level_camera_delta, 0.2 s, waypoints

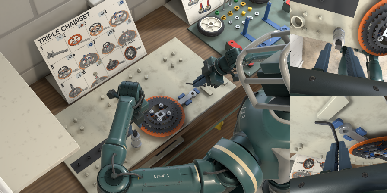R 156 1275 976, -61 79 6, 6 12 -99, 4. L -86 1193 727, 0 100 -1, 76 1 65, 30. Base. Camera 1347, -3 81 58, 100 4 0

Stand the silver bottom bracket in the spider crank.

R535509508527479488496 L500500500 B500500500
